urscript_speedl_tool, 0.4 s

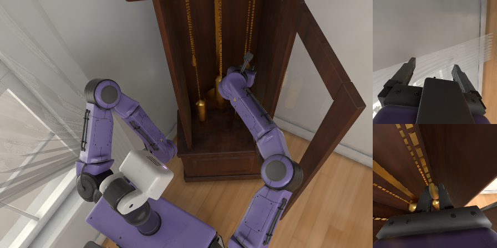R 137 938 769, 35 53 78, 91 0 -41, 21. L -318 1166 600, -60 58 56, 22 79 -58, 94. Camera 1994, -9 86 49, 99 11 0

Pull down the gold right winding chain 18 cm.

speedl(in_tool([-0.127, 0.002, 0.084, 0.00, 0.00, 0.00]), a=5) # right
rq_move(255) # right
speedl(in_tool([0.000, 0.000, 0.000, 0.00, 0.00, 0.00]), a=5) # left
rq_move(0) # left
